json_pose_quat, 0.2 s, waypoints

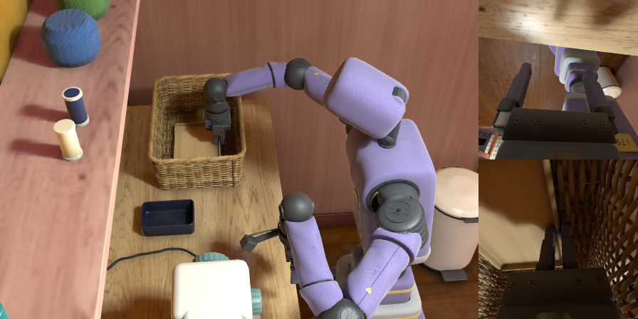R 414 -340 27, 0 0 -100, -100 0 0, 8. L 271 150 107, 0 0 -100, 0 -100 0, 68. Camera 405 878 1138, -3 -71 -70, -100 6 -2
{"right": {"position": [0.414, -0.340, 0.027], "rotation": [0.002, 0.707, -0.707, -0.001], "gripper": 0.008}, "left": {"position": [0.271, 0.150, 0.107], "rotation": [0.000, 1.000, 0.000, 0.001], "gripper": 0.068}}

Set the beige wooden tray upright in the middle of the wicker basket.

{"right": {"rotation": [0.001, 0.702, -0.712, 0.002], "gripper": 0.022}, "left": {"position": [0.270, 0.150, 0.107], "rotation": [0.000, 1.000, 0.000, -0.001]}}
